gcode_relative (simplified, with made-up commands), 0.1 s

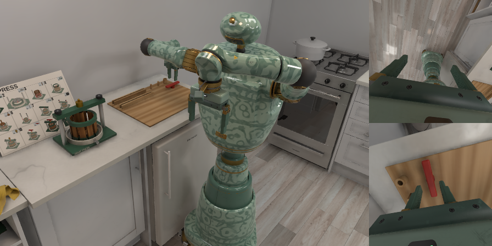R -240 -615 81, 0 -1 -100, 7 100 -1, 44. L 504 145 379, 0 0 -100, 0 -100 0, 110. Base. Camera 1223 599 894, -68 -52 -52, -61 79 2

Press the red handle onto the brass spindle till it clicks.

T1 G91 G1 X0.4 Y-0.9 Z-10.0
